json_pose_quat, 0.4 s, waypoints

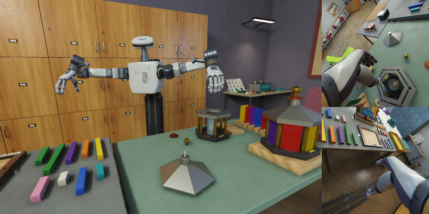R 600 -268 284, 0 0 -100, 100 0 0, 96, tips 15 -12 123, 21 106 124, 4 106 125, -13 107 122, -28 104 102. L 439 582 273, 1 0 -100, -97 -26 -1, 50, tips 15 -14 124, 21 -79 125, 4 -79 125, -12 -80 122, -27 -82 109. Base. Camera 1297 621 368, -91 -35 -21, -35 93 -4
{"right": {"position": [0.600, -0.268, 0.284], "rotation": [0.001, 0.707, 0.707, 0.000], "gripper": 0.096, "thumb": [0.015, -0.012, 0.123], "index": [0.021, 0.106, 0.124], "middle": [0.004, 0.106, 0.125], "ring": [-0.013, 0.107, 0.122], "little": [-0.028, 0.104, 0.102]}, "left": {"position": [0.439, 0.582, 0.273], "rotation": [0.001, -0.792, 0.610, -0.003], "gripper": 0.050, "thumb": [0.015, -0.014, 0.124], "index": [0.021, -0.079, 0.125], "middle": [0.004, -0.079, 0.125], "ring": [-0.012, -0.080, 0.122], "little": [-0.027, -0.082, 0.109]}, "base": [0.000, 0.000, 0.000]}

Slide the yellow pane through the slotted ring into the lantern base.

{"right": {"position": [0.601, -0.271, 0.283], "rotation": [0.000, 0.707, 0.707, 0.000]}, "left": {"position": [0.441, 0.580, 0.274], "rotation": [0.000, -0.792, 0.610, 0.000], "thumb": [0.015, -0.013, 0.124], "little": [-0.027, -0.081, 0.109]}, "base": [-0.009, 0.010, 0.000]}
